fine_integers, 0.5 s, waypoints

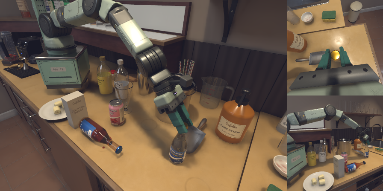R 540 -602 162, 45 -44 -78, -69 -73 1, 30. Camera 373 -945 488, 9 85 -52, 100 -9 2
54008,-60162,16180,25502,-10044,8923,2999

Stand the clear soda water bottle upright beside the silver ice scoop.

54072,-60150,16082,25507,-10038,8916,4998
